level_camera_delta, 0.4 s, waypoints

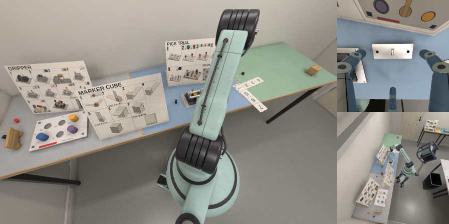R 343 661 642, -1 100 -1, 98 1 -21, 130, tips 0 -73 146, 63 37 147, -63 36 147. Base. Head -63 57. Camera 708, 0 84 54, 100 0 0

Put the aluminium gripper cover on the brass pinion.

R500526501500499499499i501500500m500500500 B500500500 E500500
